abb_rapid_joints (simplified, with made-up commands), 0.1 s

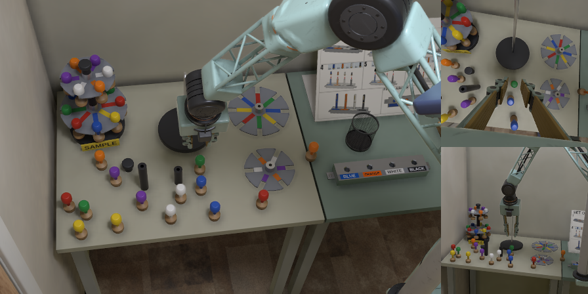R joints -58 39 109 -35 27 89, 517 615 945, 30 -1 -95, 0 -100 1, 38. Torso joints 142. Camera -424 761 2296, 55 -12 -82, -15 -99 5
MoveAbsJ [-58.1,39.2,109.2,-34.8,27.2,88.7], v10, fine, tool0;
g_MoveTo 38.2;
Set_torso [142.5];

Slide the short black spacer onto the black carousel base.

MoveAbsJ [-61.7,41.8,107.8,-40.1,26.7,97.2], v300, fine, tool0;
